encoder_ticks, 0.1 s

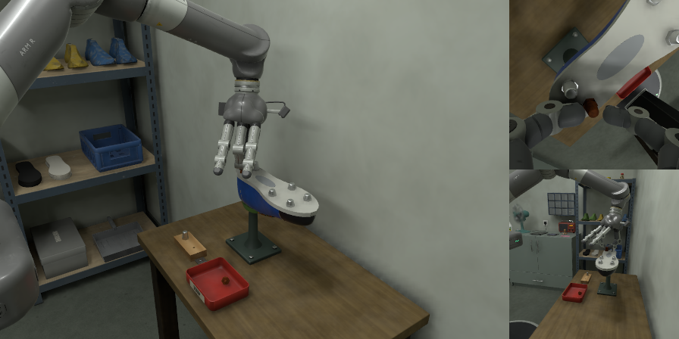R joints -35 48 -36 74 -10 92 110, 650 111 231, -19 -18 -97, -70 -67 26, 19, tips 0 -22 158, 30 121 160, 0 20 160, -30 125 157. Torso joints 747. Camera 128 -649 644, 54 73 -41, 81 -59 0
1650,2599,1642,2892,1935,3092,3294,19,0,-22,158,30,121,160,0,20,160,-30,125,157,747

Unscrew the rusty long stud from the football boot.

1650,2600,1643,2891,1935,3092,3293,9,0,-17,158,30,125,156,0,15,160,-30,124,157,747
